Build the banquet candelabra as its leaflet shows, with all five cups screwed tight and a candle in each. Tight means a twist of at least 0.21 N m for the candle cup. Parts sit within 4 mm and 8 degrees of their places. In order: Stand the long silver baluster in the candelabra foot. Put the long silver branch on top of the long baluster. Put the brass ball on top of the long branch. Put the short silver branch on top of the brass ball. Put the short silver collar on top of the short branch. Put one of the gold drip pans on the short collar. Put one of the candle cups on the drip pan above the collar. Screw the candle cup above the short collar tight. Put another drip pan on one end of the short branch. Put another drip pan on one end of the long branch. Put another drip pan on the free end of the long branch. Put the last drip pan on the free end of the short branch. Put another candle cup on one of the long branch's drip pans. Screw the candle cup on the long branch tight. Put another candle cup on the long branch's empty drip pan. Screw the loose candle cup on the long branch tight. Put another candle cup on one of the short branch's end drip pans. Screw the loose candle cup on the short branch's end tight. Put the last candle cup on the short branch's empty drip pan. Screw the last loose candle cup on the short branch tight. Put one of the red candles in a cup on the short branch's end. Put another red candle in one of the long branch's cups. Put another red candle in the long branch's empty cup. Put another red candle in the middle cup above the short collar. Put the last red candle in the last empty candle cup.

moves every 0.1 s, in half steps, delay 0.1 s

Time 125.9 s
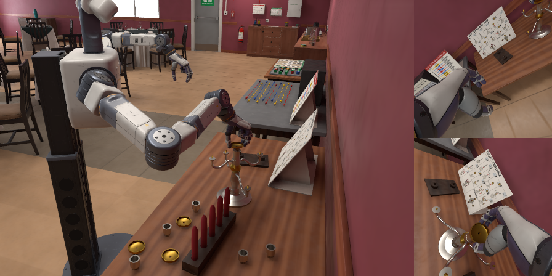C523 R533630534500600500590500544048t516513624i524576625m506576625r490543556l478542551e471597451 L468599675500600500403500524055t515488625i524418625m506418626r490460566l479461559e364553694

R503504499
R504504498
R504504501
R501504503
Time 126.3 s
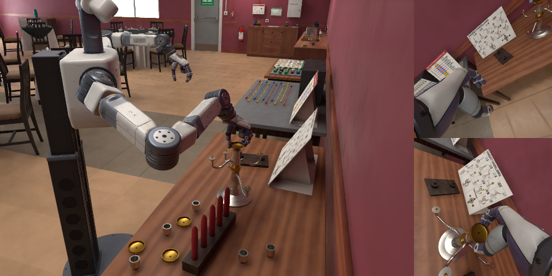C523 R533630534500600500590500544048t516513624i524576625m506575625r490543556l478542551e471597451 L468599675500600500403500524055t515488625i524418625m506418626r490460566l479461559e364553694

Rt500516498m501494499
R498504503
R496504502
R496504499
